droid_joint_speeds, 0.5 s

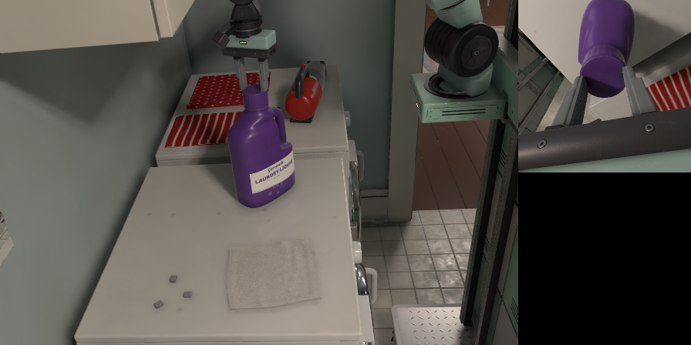R joints -19 20 -13 104 6 56 114, 681 -53 298, 0 0 -100, 93 -36 0, 42. Torso joints 762. Camera 537 1029 779, 12 -83 -55, -99 -7 -11

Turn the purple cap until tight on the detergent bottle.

[0.00, -0.04, 0.00, -0.03, -0.01, 0.06, -0.02, 0.62, 0.003]
